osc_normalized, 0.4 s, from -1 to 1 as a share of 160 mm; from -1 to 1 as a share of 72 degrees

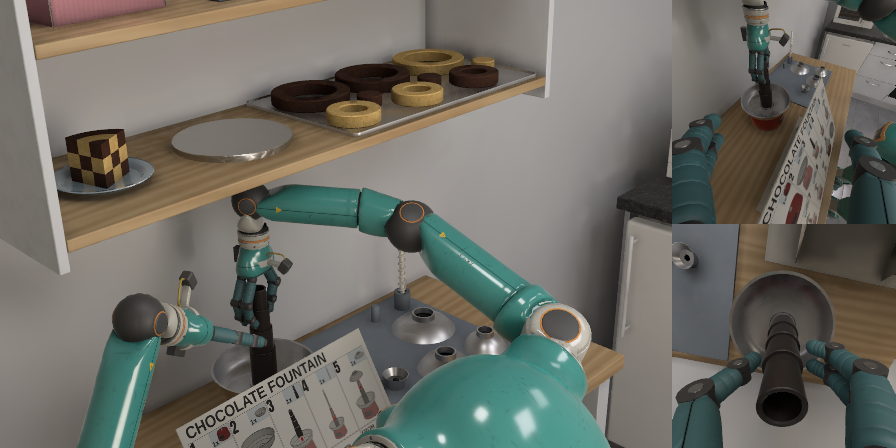R 579 -56 1124, 0 1 -100, -27 96 1, 48, tips 0 -33 145, 12 31 146, -12 32 147. L 385 181 1254, 35 -75 -56, -91 -42 0, 126, tips 0 75 145, 12 -74 147, -12 -74 147. Base. Camera -709 924 2002, 67 -62 -40, -69 -72 -4

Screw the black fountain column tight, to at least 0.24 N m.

[0.005, 0.000, 0.003, 0.001, -0.007, 0.644, 0.24, 0.000, 0.000, 0.000, 0.000, 0.000, 0.000, 0.000, 0.000, 0.000, 0.000, 0.000, 0.000, 0.000, 0.000, 0.000, -1.00, 0.000, 0.000, 0.000, 0.000, 0.000, 0.000, 0.000, 0.000, 0.000, 0.000, 0.000, 0.000]
